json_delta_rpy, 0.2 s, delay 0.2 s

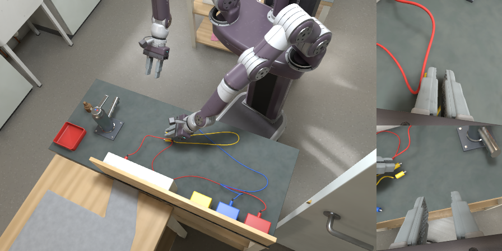R 433 -277 186, 62 17 -76, 25 -97 -1, 34. L 561 -91 48, 42 -59 -69, -81 -59 0, 12. Base. Camera 828 396 1163, -28 -36 -89, -66 75 -9

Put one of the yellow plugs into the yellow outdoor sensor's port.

{"left": {"position": {"x": 4.9, "y": 3.2, "z": -2.4}, "grip": 0.28}}
